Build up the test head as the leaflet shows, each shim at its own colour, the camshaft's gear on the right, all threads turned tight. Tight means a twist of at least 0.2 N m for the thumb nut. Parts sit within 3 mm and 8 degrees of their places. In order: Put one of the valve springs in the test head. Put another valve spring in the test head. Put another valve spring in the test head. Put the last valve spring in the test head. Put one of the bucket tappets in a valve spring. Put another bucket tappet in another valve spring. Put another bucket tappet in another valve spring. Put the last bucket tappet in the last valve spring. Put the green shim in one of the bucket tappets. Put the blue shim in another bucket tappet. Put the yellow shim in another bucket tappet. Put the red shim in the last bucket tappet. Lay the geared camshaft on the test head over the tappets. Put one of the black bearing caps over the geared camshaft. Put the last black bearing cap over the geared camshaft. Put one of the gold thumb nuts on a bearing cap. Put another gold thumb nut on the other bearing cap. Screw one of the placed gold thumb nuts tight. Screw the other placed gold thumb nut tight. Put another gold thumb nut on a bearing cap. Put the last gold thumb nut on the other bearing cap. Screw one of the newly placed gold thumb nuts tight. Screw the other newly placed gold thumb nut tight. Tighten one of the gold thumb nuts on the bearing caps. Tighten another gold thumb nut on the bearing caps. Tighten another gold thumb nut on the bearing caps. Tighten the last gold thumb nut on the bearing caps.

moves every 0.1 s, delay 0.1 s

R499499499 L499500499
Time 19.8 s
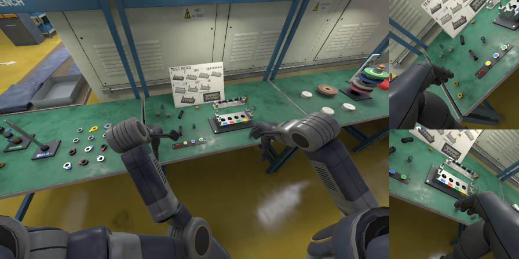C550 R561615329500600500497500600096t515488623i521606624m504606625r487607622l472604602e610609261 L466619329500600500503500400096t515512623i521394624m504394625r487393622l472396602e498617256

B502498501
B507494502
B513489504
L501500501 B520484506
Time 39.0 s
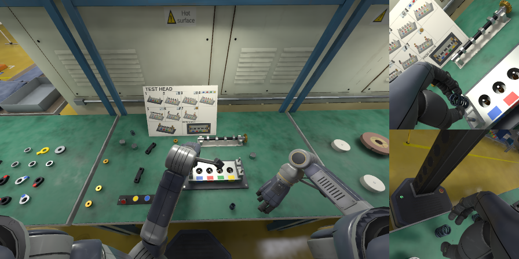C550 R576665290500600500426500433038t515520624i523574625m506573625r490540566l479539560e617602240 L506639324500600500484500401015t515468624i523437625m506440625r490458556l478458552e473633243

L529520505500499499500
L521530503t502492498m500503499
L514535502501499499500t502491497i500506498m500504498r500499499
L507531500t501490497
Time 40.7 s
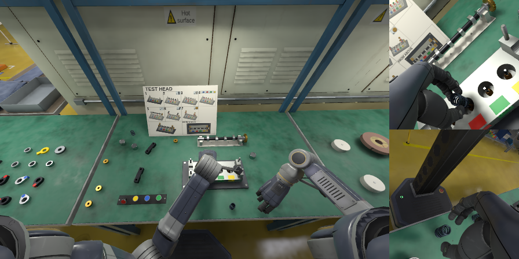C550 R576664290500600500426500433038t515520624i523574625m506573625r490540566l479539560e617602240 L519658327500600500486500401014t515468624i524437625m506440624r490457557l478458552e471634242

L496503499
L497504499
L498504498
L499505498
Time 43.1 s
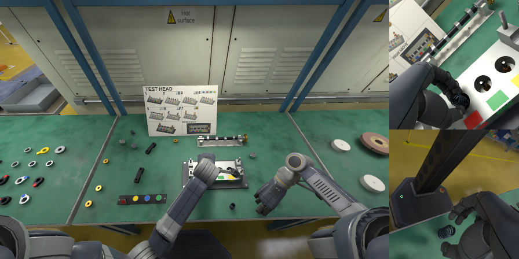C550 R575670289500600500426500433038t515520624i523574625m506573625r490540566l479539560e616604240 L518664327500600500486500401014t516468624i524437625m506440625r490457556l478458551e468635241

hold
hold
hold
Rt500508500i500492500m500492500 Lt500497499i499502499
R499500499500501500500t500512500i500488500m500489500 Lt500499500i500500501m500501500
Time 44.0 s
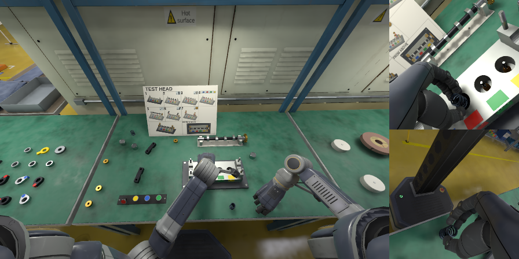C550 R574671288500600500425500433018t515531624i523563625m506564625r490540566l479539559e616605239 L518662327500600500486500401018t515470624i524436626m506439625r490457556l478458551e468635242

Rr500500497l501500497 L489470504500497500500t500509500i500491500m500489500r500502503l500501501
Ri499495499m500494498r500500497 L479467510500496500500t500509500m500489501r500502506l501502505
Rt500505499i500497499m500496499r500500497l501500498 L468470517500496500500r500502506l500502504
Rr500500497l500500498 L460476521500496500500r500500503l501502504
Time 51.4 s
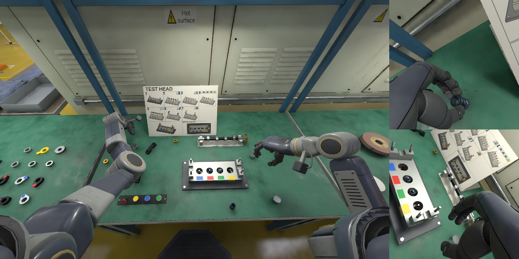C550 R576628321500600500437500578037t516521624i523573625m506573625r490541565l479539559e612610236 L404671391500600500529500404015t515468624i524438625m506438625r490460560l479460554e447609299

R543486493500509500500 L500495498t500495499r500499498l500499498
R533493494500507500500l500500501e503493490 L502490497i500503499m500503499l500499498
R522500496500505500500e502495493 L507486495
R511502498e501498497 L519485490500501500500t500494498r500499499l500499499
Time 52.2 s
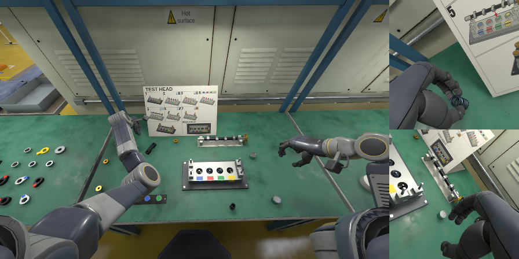C550 R592625319499600500447500585037t516521624i523573625m506573625r490540566l479539560e612608230 L419663384500600501525501403015t515468624i524438625m506438625r490459557l478459552e459616292

L548491476499504499500m500505498r499499499
L548492477500504499500r500499499l500500499e521513473
L548493477500503500500e519512472
L548494476499503500500e515511472
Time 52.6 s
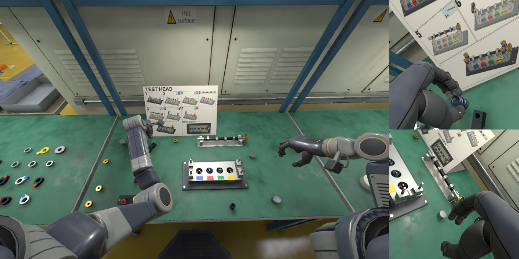C550 R592625319499600500447500585037t516521624i523573625m506573625r490540566l479539560e612608230 L443659373499600501520501402015t516468624i523438625m506438625r490457556l478458551e472625276

L548494476499504499500e511509473
L548494476500504499500
L548494477500503500500
L548494477499503500500
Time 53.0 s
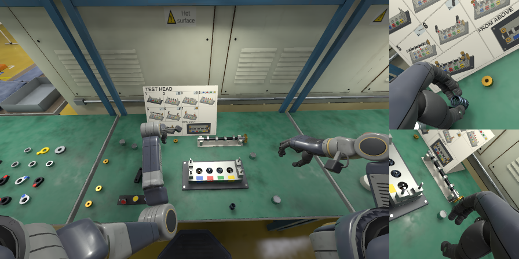C550 R592625320499600500447500585037t516521624i523573625m506573625r490540566l479539560e612608230 L465656364499600501515501401015t516468624i523438625m506438625r490457556l478459551e475629263

L548495476499504499500
L548495476500504499500
L548495476500503500500
L548495476499503500500
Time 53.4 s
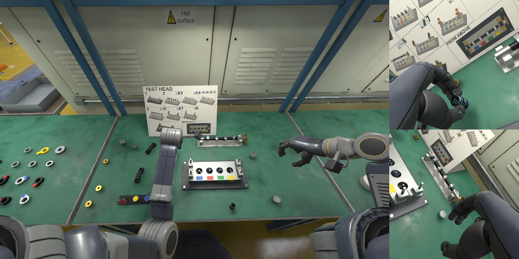C550 R592625320499600500447500585037t516521624i523573625m506573625r490540566l479539560e612608230 L486654354500600500510501400015t516468624i523438625m506438625r490457556l478459551e476631255

L548496477499504500500e509499488
L548496477500504500500e510498489
L548496476500504499500e509497491
L548497476500503499500e510496493
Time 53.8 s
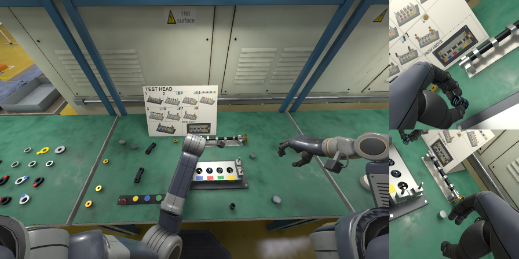C550 R591625320499600500447500585037t516521624i523573625m506573625r490540566l479539560e612608230 L508653344500600500504500400015t516468624i523438625m506438625r490457556l478459551e479630250

L548498476500503500500e512495494
L548499476500504500500e514494495
L548500476499504499500
L546502477499503499500
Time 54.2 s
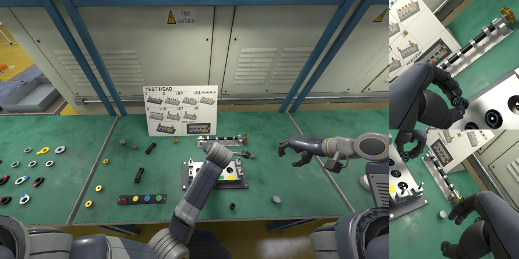C550 R591625320499600500447500585037t516521624i523573625m506573625r490540566l479539560e612608231 L526653335500600500499500400015t516468624i523438625m506438625r490457556l478459551e483629248

L542504479500503500500
L531507484500503500500
L520509489
L509506495500501499500
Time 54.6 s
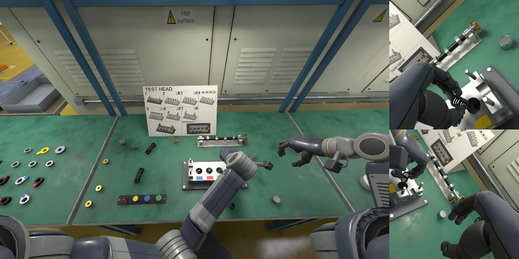C550 R591625320499600500447500585037t516521624i523573625m506573625r490540566l479539560e612608231 L543656327500600499495499400015t516468624i523438625m506438625r490457556l478459551e488626247

L502501498
hold
Lt499491497
hold
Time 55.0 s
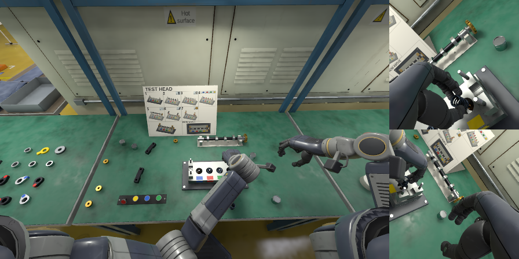C550 R591625320499600500447500585037t516521624i523573625m506573625r490540566l479539560e612608231 L544656327500600500495500400015t516468624i523438625m506438625r490457556l478459551e488626247

hold
hold
L498499499
hold
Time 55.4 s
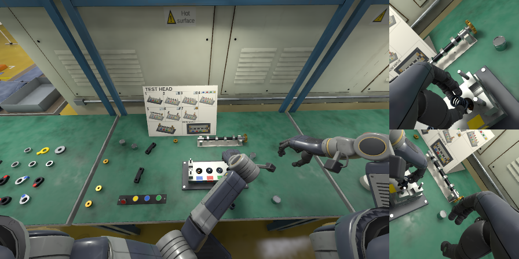C550 R591625320499600500447500585037t516521624i523573625m506573625r490540566l479539560e612608231 L544656327500600500495500400015t515468624i523439625m506438625r490457556l478459551e488626247

hold
hold
L499501499
L499504499
L499508499t501491498
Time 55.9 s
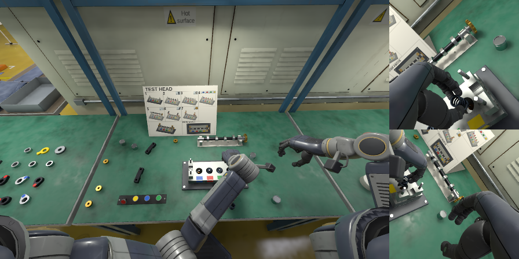C550 R591625320499600500447500585037t516521624i523573625m506573625r490540566l479539560e612608231 L544657327500600500495500400015t515468624i523439625m506438625r490457556l478459551e488626247

L499510499
L499511499
L499511499
L499509499
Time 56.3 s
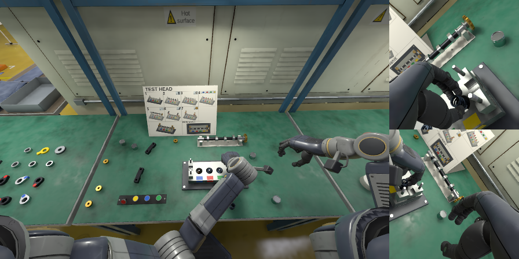C550 R591625320499600500447500585037t516521624i523573625m506573625r490540566l479539560e612608231 L544662327500600499495499400015t515468624i523438625m506438625r490457556l478459551e487627247

L499507499501500500500
hold
hold
hold
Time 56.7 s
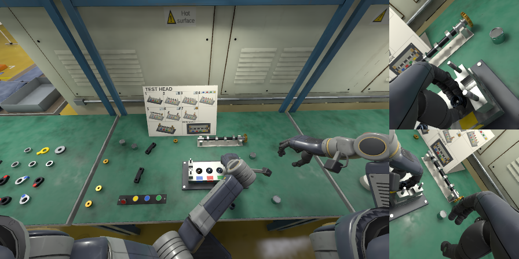C550 R591625320499600500447500585037t516521624i523573625m506573625r490540566l479539560e612608231 L544664327500600500495500400015t515468624i523438625m506438625r490457556l478459551e486627247

Lt501493498m500503499
Lt500498500i500501500m500501500
Lt500501500i500499500m500499500
L499498499t500502500i500498500m500498500
L499489499t500503500i500497500m500497500
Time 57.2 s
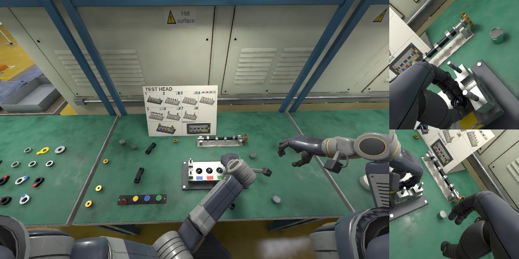C550 R591625320499600500447500585037t516521624i523573625m506573625r490540566l479539560e612608231 L544664327500600500495500400017t515470624i524437625m506437625r490457556l478459551e486627247

L500478499t500504500i500496500m500496500
L500474499i500496500r500501502l500501501
L499474499m500498500r500503503l501502505
L498474499t500501500m500499500r500502506l501501504e512493500
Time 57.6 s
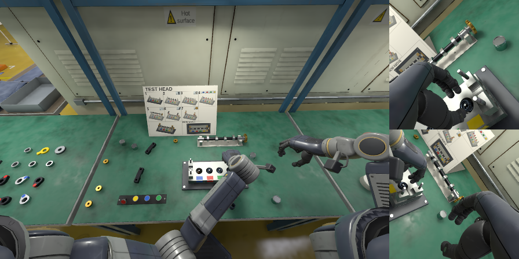C550 R591625320499600500447500585037t516521624i523573625m506573625r490540566l479539560e612608231 L544654327500600500495500400026t515474624i524433625m506433625r490459558l478460552e488626247

L499473499t500501500i500499500r500501504l501502504
L499473499l500501504
L499473499r500500502l500500504
L499474499r500500502
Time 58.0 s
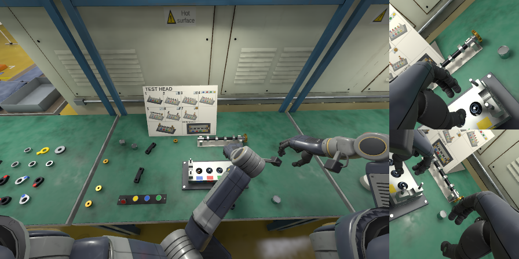C550 R591625320499600500447500585037t516521624i523573625m506573625r490540566l479539560e612608231 L544642327500600500495500400027t515474624i524432625m506432625r490460562l478461558e493623248

L499475499r500500502
L499478499r500500502
L499482499r500500502
L499489499r500500502
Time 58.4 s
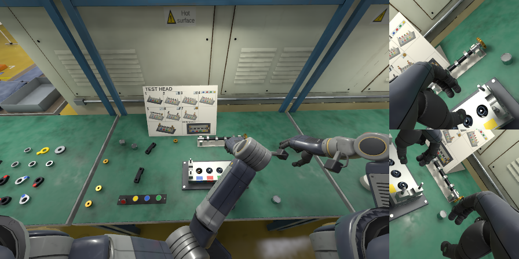C550 R591625320499600500447500585037t516521624i523573625m506573625r490540566l479539560e612608231 L544633327500600500495500400027t515474624i524432625m506432625r490460565l478461559e496620249

hold
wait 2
L500498500
L501496501500500499500
L503492501501500498500e499499508
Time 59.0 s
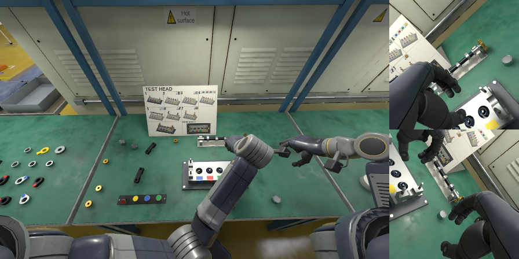C550 R591625320499600500447500585037t516521624i523573625m506573625r490540566l479539560e612608231 L545631327501600500495500400027t515474624i524432625m506432625r490460566l478461559e497619250

L505489502502499497500e497500513
L506487503502500496500e496500516
L507485504502500495500e495500519
L507485503502500495500e493499521
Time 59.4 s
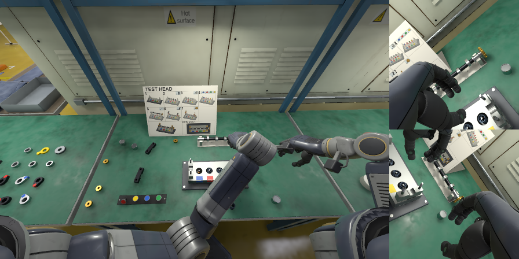C550 R591625320499600500447500585037t516521624i523573625m506573625r490540566l479539560e612608231 L548626329506600503495503400027t515474624i524432625m506432625r490460566l478461559e495619256

L507486502502501496500e492499523
L506488500501501497500e490499525
L504492499501501498500e488499526
L501497499e485499525
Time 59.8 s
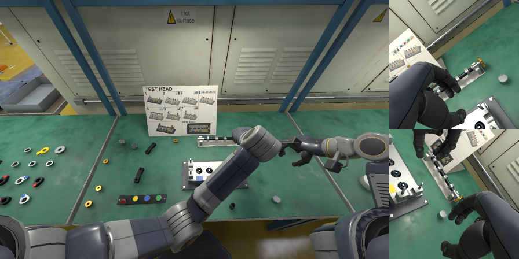C550 R591625320499600500447500585037t516521624i523573625m506573625r490540566l479539560e612608231 L551622330510599505494506400027t515474624i524432625m506432625r490460566l478461559e492619264

L498502498500501500500e484499525
L496506496499501501500e483498524
L494509496498500503500e484497522
L492512496498500504500e484497519
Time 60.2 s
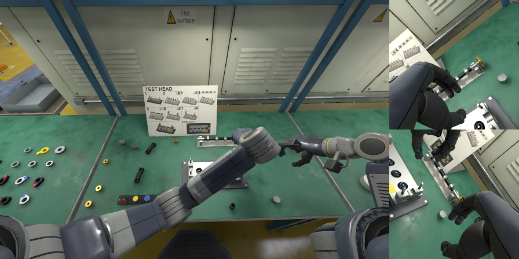C550 R591625320499600500447500585037t516521624i523573625m506573625r490540566l479539560e612608230 L550624329508600504494505400027t515474624i524432625m506432625r490460566l478461559e483618276

L490514496498500504500e485498517
L490514495498499504500e486498514
L490512496498499504500e489498511
L491509497498499503500e491498508
